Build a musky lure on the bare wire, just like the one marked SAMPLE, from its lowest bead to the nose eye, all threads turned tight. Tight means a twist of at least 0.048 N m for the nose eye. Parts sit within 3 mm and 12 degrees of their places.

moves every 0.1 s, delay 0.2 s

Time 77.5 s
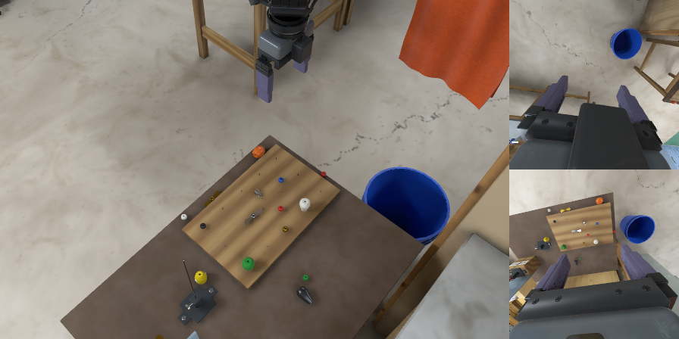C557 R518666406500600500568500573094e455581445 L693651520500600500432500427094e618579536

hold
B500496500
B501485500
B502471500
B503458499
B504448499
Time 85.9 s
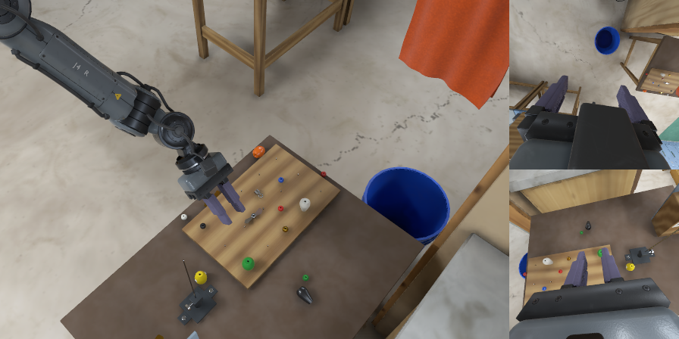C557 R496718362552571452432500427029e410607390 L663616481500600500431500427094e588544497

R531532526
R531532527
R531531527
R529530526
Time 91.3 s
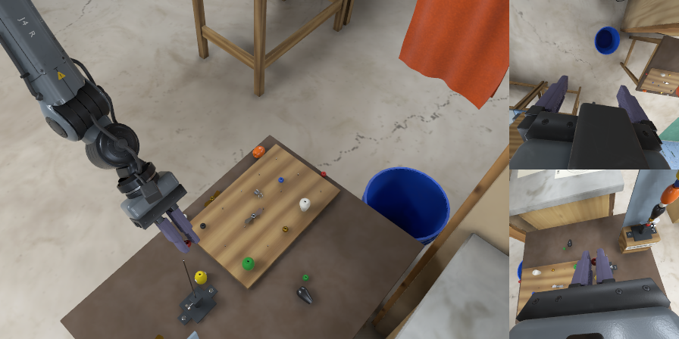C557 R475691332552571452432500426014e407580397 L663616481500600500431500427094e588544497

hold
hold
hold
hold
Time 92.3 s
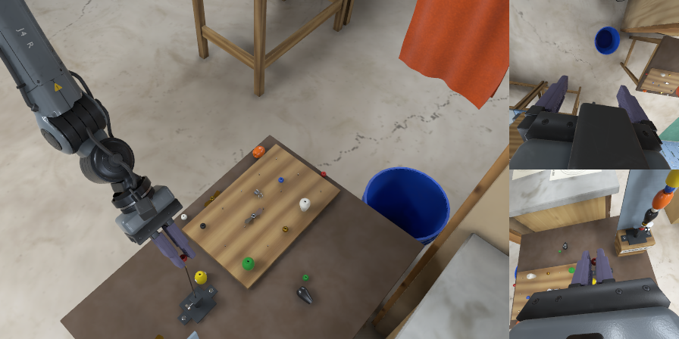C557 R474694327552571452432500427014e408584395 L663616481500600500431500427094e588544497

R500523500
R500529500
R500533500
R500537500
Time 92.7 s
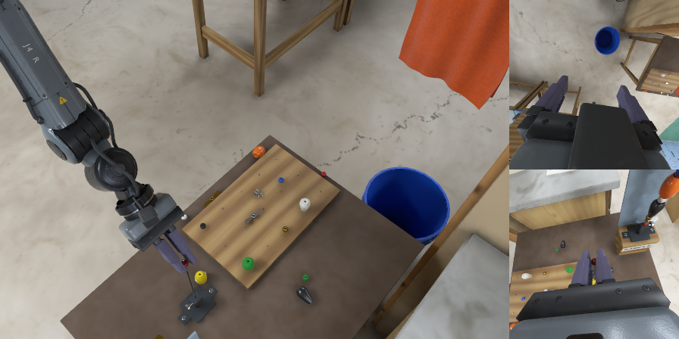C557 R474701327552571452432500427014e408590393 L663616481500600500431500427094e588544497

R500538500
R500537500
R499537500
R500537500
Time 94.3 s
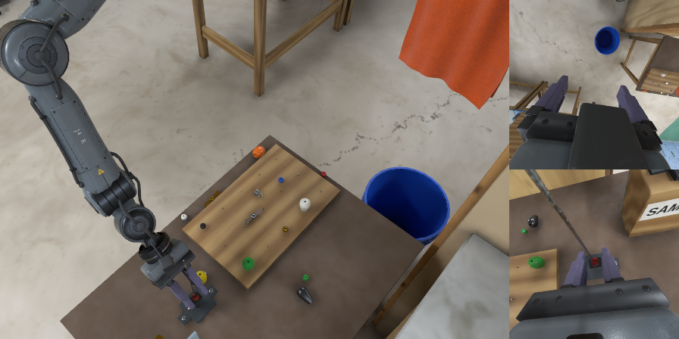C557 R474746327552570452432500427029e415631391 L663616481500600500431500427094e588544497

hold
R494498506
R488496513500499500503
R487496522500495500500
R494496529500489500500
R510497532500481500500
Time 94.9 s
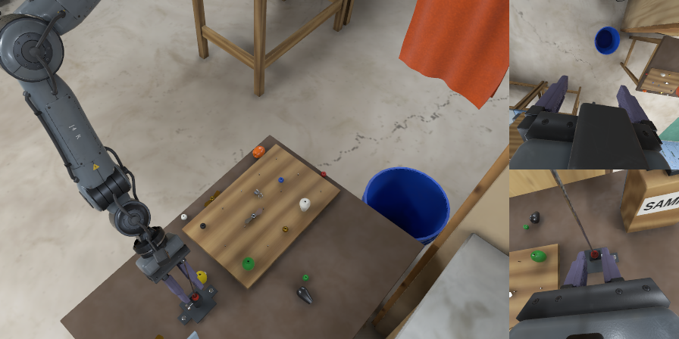C557 R471745331553571453433500425029e414629391 L663616481500600500431500427094e588544497

R524500533500474500500
R530501533500471500500
R529500534500470500500
R528500534500470500500
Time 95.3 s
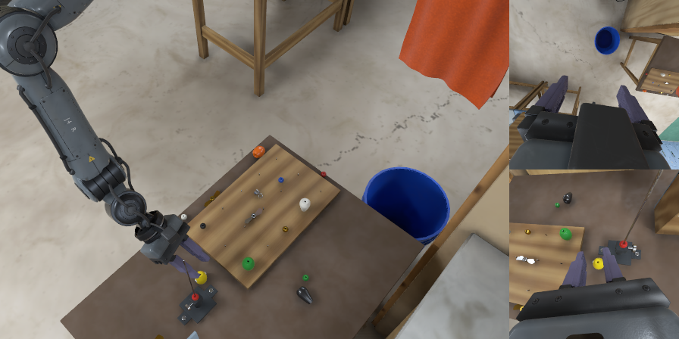C557 R477744346565571472460500408032e412625391 L663616481500600500431500427094e588544497

R528500534500471500500
R527500535501471500500
R526500535501471500500
R526500534500471500500
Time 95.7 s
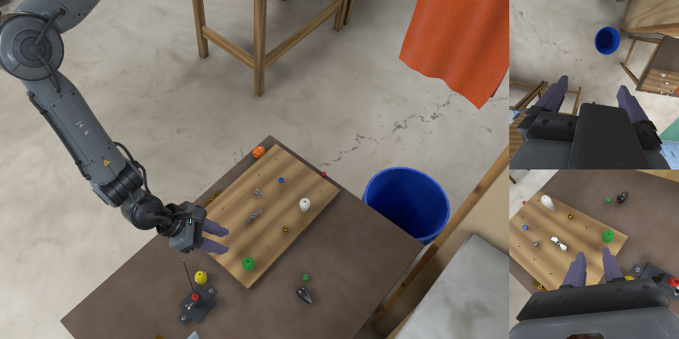C557 R489744361571571503505499400032e415627390 L663616481500600500431500427094e588544497

R526501534500470501500
R525501533500471501500
R522502529500474500500
R514508519501482501500
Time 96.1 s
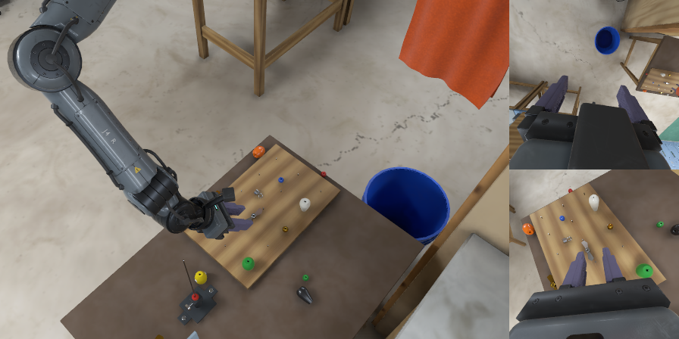C557 R500745377562571533548499412032e422631386 L663616481500600500431500427094e588544497

R507512509501491501500
R502509503
hold
hold
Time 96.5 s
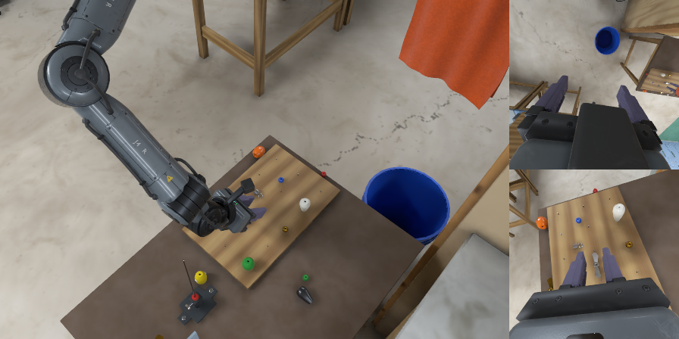C557 R506748384553571547567500425032e432637383 L663616481500600500431500427094e588544497

R500500500
R500501500500500500492
R499506500
R499511500499501500500
R500514501
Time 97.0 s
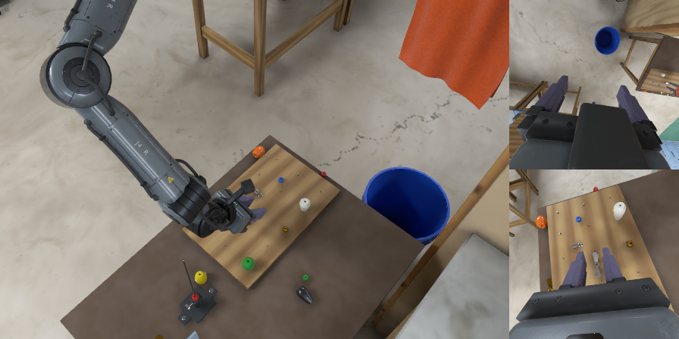C557 R506749384553571547567500425032e432638383 L663616481500600500431500427094e588544497

R500513500
R500511500
R500508500
R500504500
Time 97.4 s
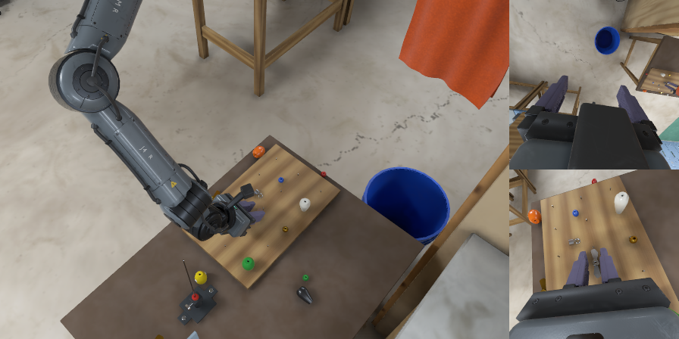C557 R506755384553571546566499425024e435641384 L663616481500600500431500427094e588544497

hold
hold
R500502500500500500482
hold
hold
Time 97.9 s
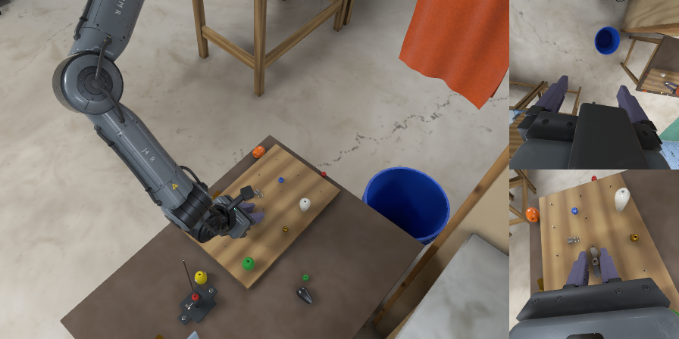C557 R506756384553571547566500425025e436642384 L663616481500600500431500427094e588544497

hold
hold
hold
hold
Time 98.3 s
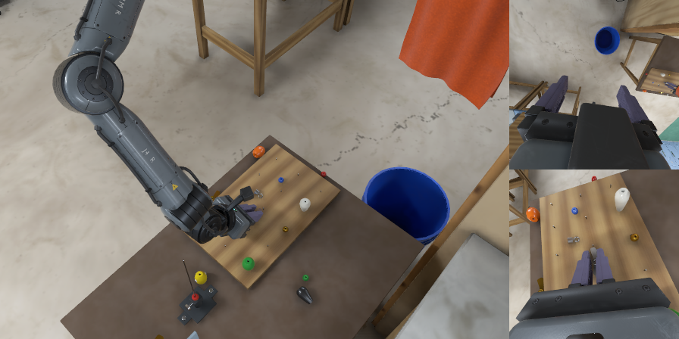C557 R505756384553571547566500425011e436643384 L663616481500600500431500427094e588544497

hold
R500493500499501500500
R499483498499503500500
R494474490500509500500
R489468482501517500500
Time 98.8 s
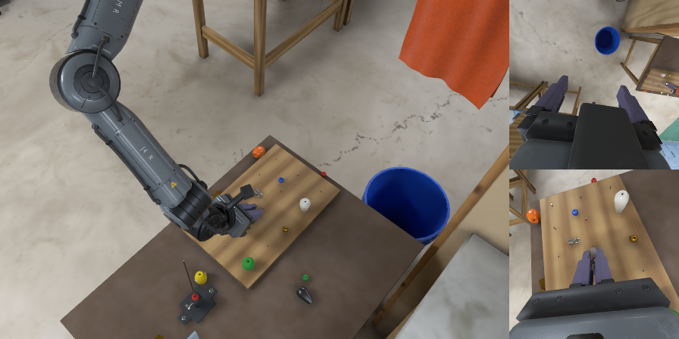C557 R506753384554571545565499424011e435642384 L663616482500600500431500427094e588544497

R484463476500523500500
R482460472500526499500
R481459470500528499500
R481459469500528499500
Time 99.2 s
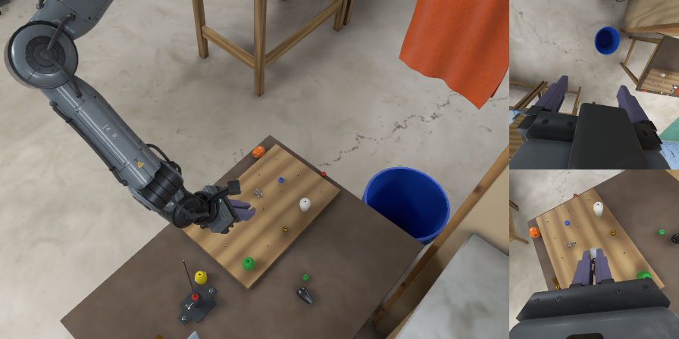C557 R500739375564572529541500409011e421629386 L663616481500600500431500427094e588544498

R480459469500528499500
R479460470500528499500
R479460470500529499500e488459511
R478460470500529500500e487462515
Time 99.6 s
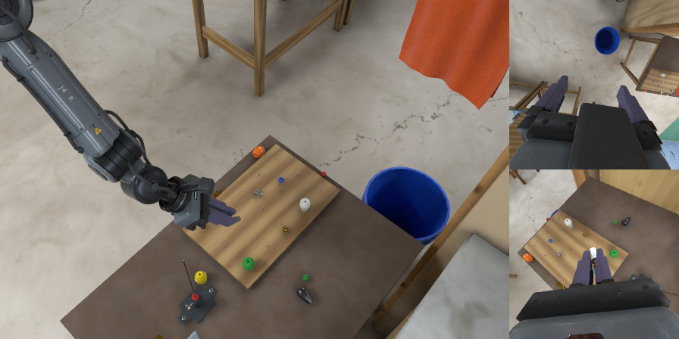C557 R491720361570571499499499400011e410609390 L663616481500600500431500427094e588544498

R477460470500528500500e489464516
R477461470500527499500e493466515
R479464471500526499500e494471515
R481469471500523500500
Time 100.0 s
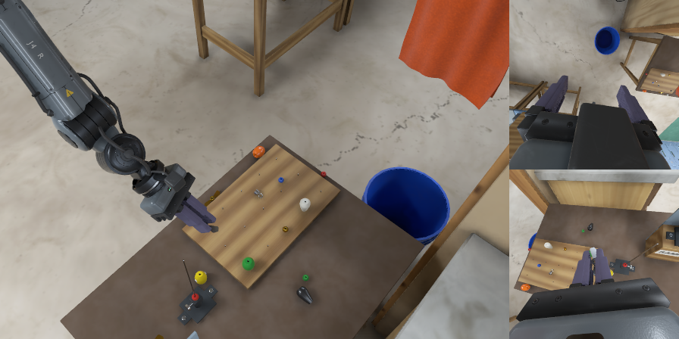C557 R481702348563571469456499410011e405591396 L663616481500600500431500427094e588543497

R488482470500515500500
R495495471500506500500
R500502475
R501503480
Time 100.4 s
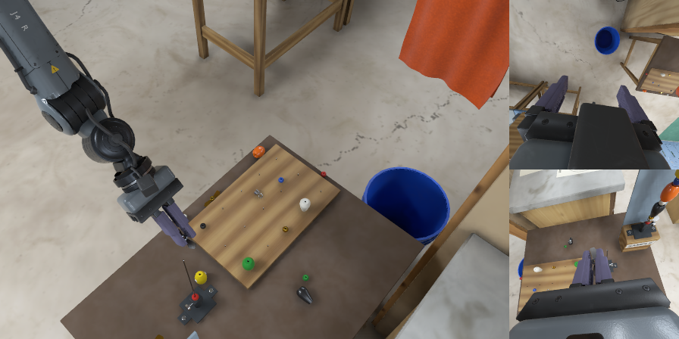C557 R474691335553570452433500426011e403582400 L663616481500600500431500427094e588544497

R500502489500501501500
hold
hold
hold
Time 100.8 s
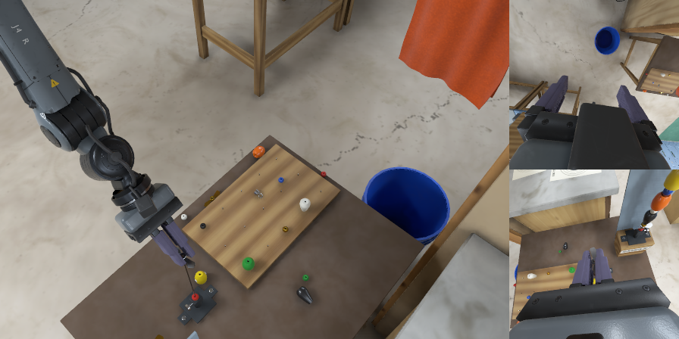C557 R474692328551571452432500427011e404586398 L663616481500600500431500427094e588544497

hold
R500502499
R500504499
R500506499
R500508500
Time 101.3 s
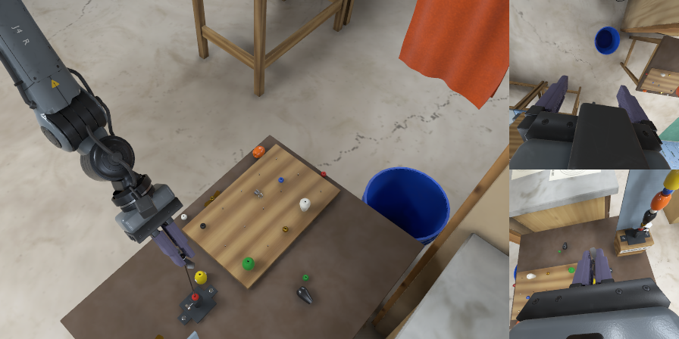C557 R474693327551571451432499427011e404586398 L663616481500600500431500427094e588544497

R500511500
R500514500
R501521500
R500527500
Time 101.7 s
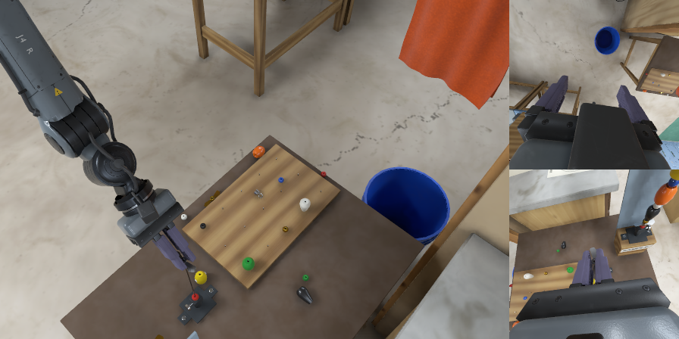C557 R474697327551571452432499427011e405588397 L663616481500600500431500427094e588544497

R500532500
R501535500
R500536500
R500536500
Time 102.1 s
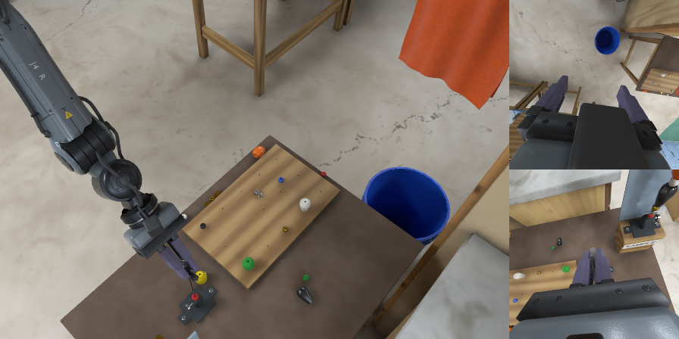C557 R474709327551571452432500427011e407597393 L663616481500600500431500427094e588544497

R500536500
R500536500
R500535500
R500534500
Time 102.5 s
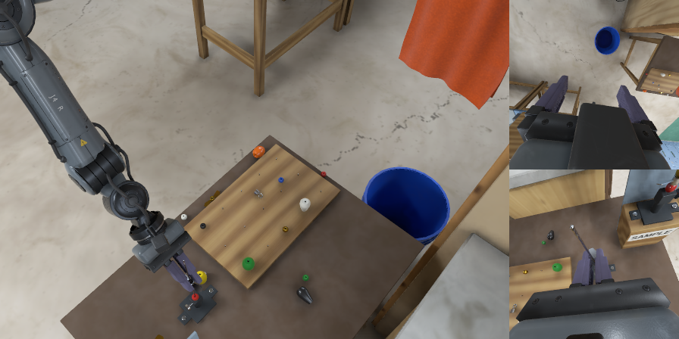C557 R474726327552571452432500427011e410610390 L663616481500600500431500427094e588544497

R500528500499500500500
R500521500
R500514500
R500509500500500500514
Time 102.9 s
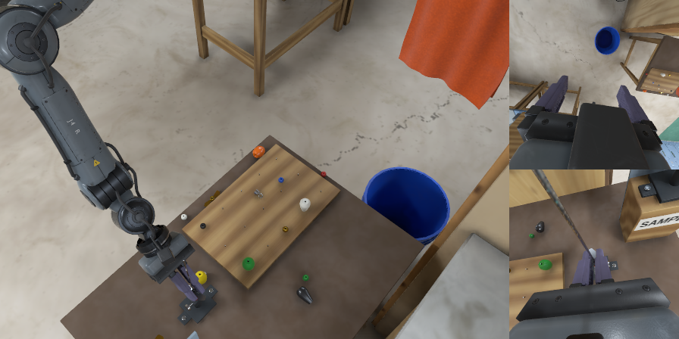C557 R474739327552570451432499427011e415623389 L663616481500600500431500427094e588544497

R500505500
hold
hold
hold
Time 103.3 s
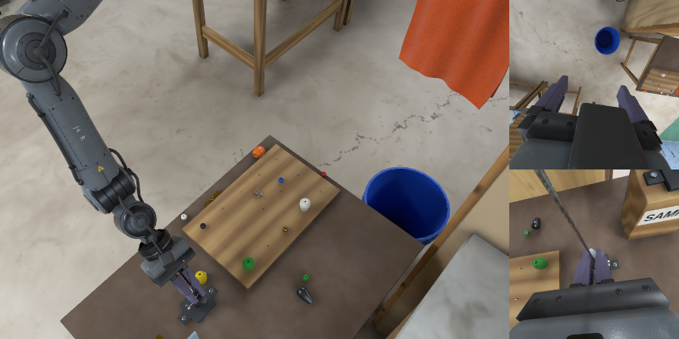C557 R474743327552570451432499427016e416627389 L663616481500600500431500427094e588544497

hold
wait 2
R493500505501500500500
R487501511
R489501514
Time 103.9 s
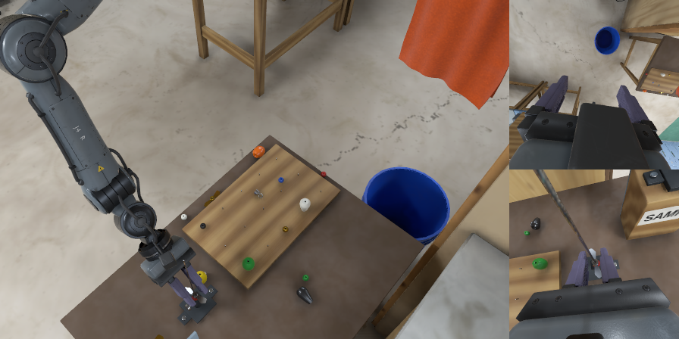C557 R474743327552570451432499427025e416627389 L663616481500600500431500427094e588544497

R497500514
R506500514
R513500514
R515500509
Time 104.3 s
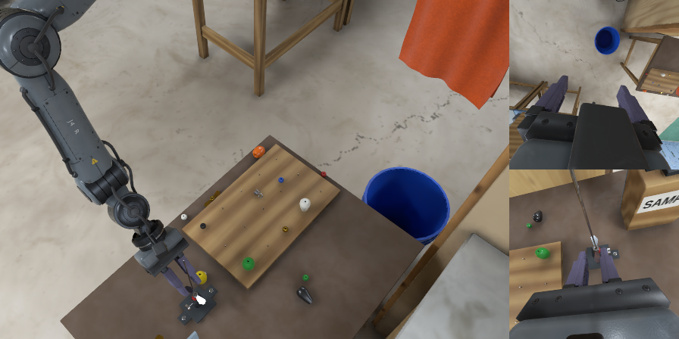C557 R471743333552571452432500427025e414625390 L663616481500600500431500427094e588544497

R514500504
R511500504
R509500506
R510500509
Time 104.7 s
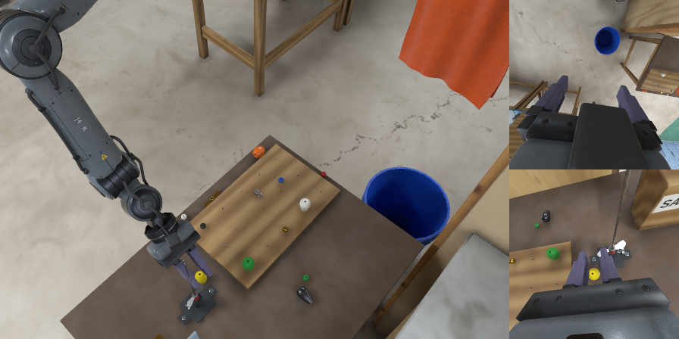C557 R477743337552571452432500427025e414625389 L663616481500600500431500427094e588544497

R511500511
R507500507
hold
hold
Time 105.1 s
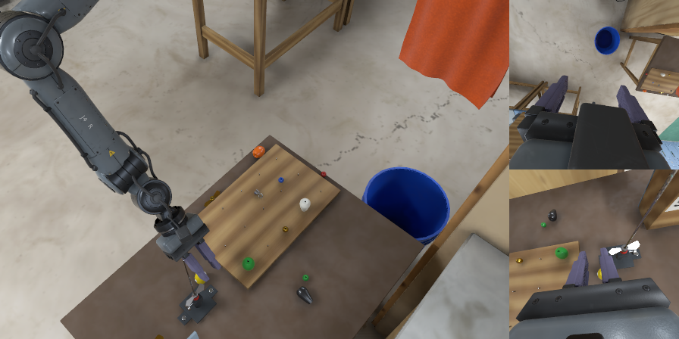C557 R481743341552571452432500427025e415626389 L663616481500600500431500427094e588544497

R506500504500504500504
R514501509500509500500
R523502515500514499500
R529501519500519500500
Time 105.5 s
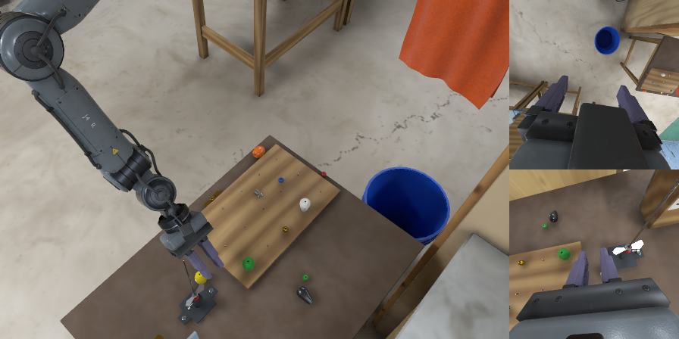C557 R483743342549571450429500430025e415626389 L663616481500600500431500427094e588544497

R533501523500522500500e517525499
R535501524500523500500
R536502525500524500500
R535502526500524500500
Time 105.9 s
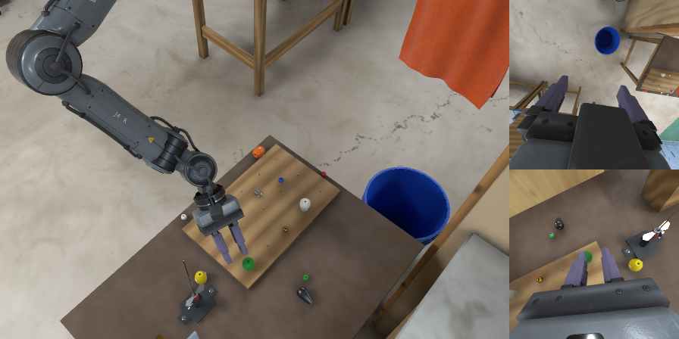C557 R496744351533571437411500454029e420635389 L663616481500600500431500427094e588544497

R535502526500524500500
R535502525500524501500
R533502524500523501500
R529504522500520500500
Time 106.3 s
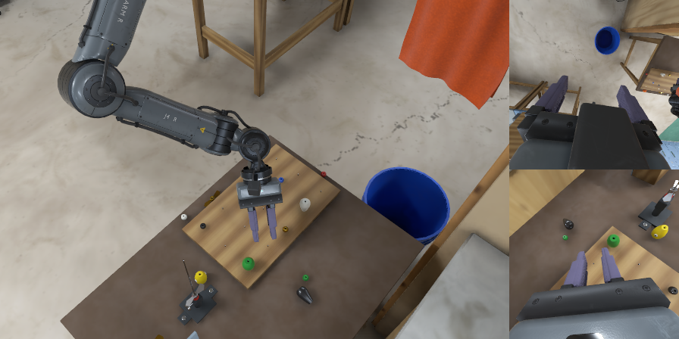C557 R512745363508571430401501489029e433652392 L663616481500600500431500427094e588544497

R518508513500512500500
R507511505500505501500
R500508501
hold
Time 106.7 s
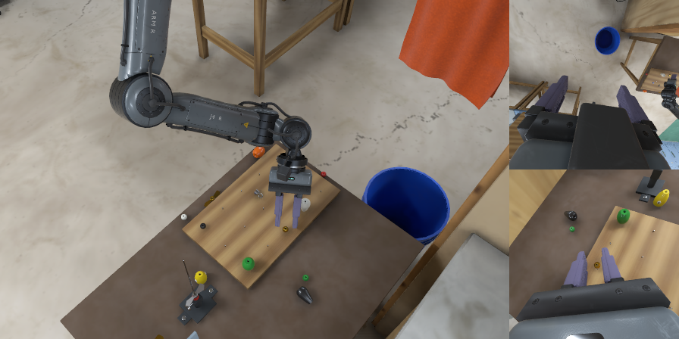C557 R523747371491571430401500513029e451664396 L663616482500600500431500427094e588544497

hold
hold
R500506500
R500512500499500499500
R500513500
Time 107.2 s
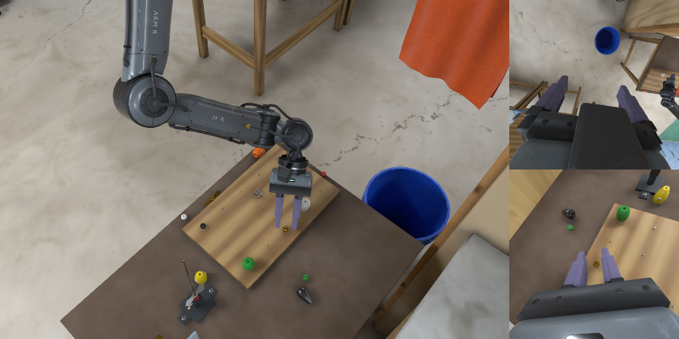C557 R523749371490571430401500514029e453666397 L663616481500600500431500427094e588544497

R500512499500500500500
R500510500
R500508501
hold
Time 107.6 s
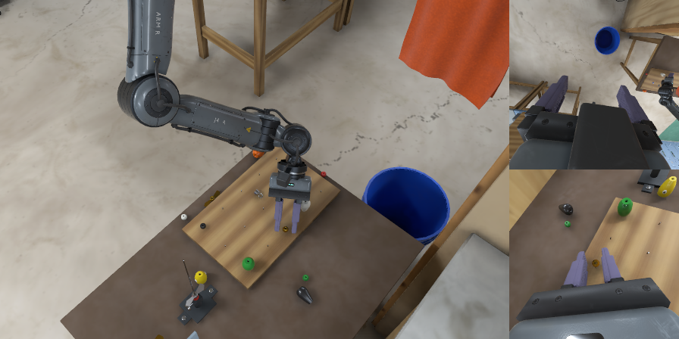C557 R523754370491570430401501514029e454668400 L663616481500600500431500427094e588544497

hold
R500501499500500500481
hold
hold
hold
